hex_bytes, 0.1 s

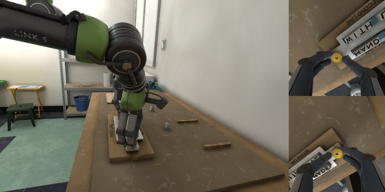R -19 215 347, -1 100 -1, -29 -1 -96, 26, tips 0 -21 145, 12 21 147, -12 23 147. L -75 215 567, 1 100 1, -47 1 -88, 25, tips 0 21 145, 12 -21 147, -12 -22 146. Base. Camera 1080, 2 27 96, 100 -7 0

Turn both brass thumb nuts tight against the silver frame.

8008008007F780454CC56800800800800810800800800800800800800800802554C6A8008008008007F28008007F3801800800800
